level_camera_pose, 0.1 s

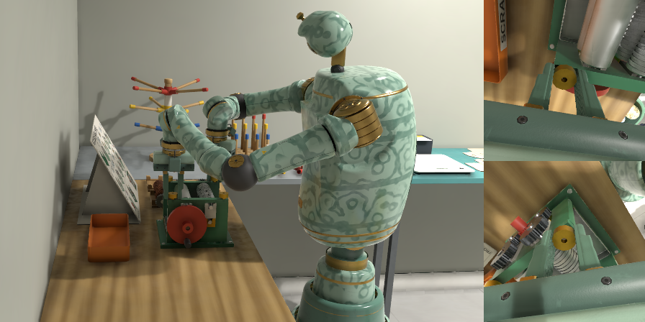R -56 554 1966, 0 100 0, 96 0 -28, 25. L -167 554 1772, 0 100 0, 99 0 16, 26. Base. Camera 708, 1 25 97, 100 -5 0
R486639742500600500596500472025 L458638693500600500599500516026 B500500500

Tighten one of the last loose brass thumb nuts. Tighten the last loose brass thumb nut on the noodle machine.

R486638742499600499596500472014 L458638693500600500599500517014
